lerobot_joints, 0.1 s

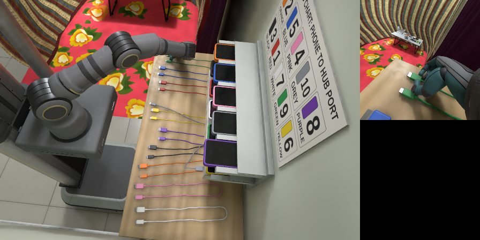R joints -35 65 10 63 -132 -49 112, 374 457 3, -42 7 -90, 12 99 2, 5, tips 15 26 91, 15 52 92, 5 36 63. Torso joints 529. Base. Camera 459 -325 832, -1 46 -89, 99 10 4
{"j1.pos": -35.3, "j2.pos": 65.4, "j3.pos": 9.5, "j4.pos": 62.9, "j5.pos": -132.0, "j6.pos": -48.9, "j7.pos": 111.5, "grip.pos": 7, "thumb_x.pos": 14.7, "thumb_y.pos": 26.5, "thumb_z.pos": 91.0, "index_x.pos": 14.8, "index_y.pos": 52.4, "index_z.pos": 91.8, "middle_x.pos": 5.4, "middle_y.pos": 36.3, "middle_z.pos": 62.6, "t1.pos": 528.8, "forward.pos": 0.0, "left.pos": 0.0, "turn_left.pos": 0.0}

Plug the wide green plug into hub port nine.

{"j1.pos": -35.5, "j2.pos": 65.5, "j3.pos": 9.5, "j4.pos": 62.6, "j5.pos": -131.9, "j6.pos": -48.9, "j7.pos": 111.7, "grip.pos": 5, "thumb_x.pos": 14.7, "thumb_y.pos": 26.7, "thumb_z.pos": 90.8, "index_x.pos": 14.4, "index_y.pos": 50.7, "index_z.pos": 91.3, "middle_x.pos": 5.4, "middle_y.pos": 36.3, "middle_z.pos": 61.6, "t1.pos": 528.7, "forward.pos": -0.1, "left.pos": 0.0, "turn_left.pos": 0.0}
